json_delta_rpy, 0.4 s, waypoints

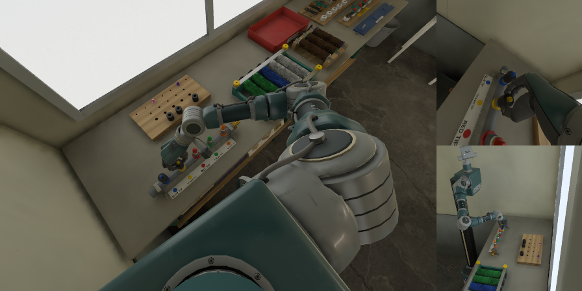R 361 -29 113, 1 0 -100, 2 100 0, 25, tips 15 27 124, 24 67 126, 6 66 125, -10 42 56, -22 41 51. Base. Head -34 66. Camera 101 -39 752, 33 -23 -91, -57 -82 0

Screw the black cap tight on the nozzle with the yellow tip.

{"arm": {"position": {"x": 0.4, "y": 1.5, "z": 0.6}, "rotation": {"roll": 0.2, "pitch": -0.1, "yaw": -32.4}, "grip": 0.10, "thumb": {"thumb_x": 1.0, "thumb_y": 15.6, "thumb_z": -4.0}, "index": {"index_x": -1.0, "index_y": -5.9, "index_z": -2.0}, "middle": {"middle_x": -0.2, "middle_y": -3.2, "middle_z": -1.3}, "ring": {"ring_x": -0.2, "ring_y": 1.1, "ring_z": -1.1}, "little": {"little_x": 0.3, "little_y": 0.0, "little_z": -0.1}}}
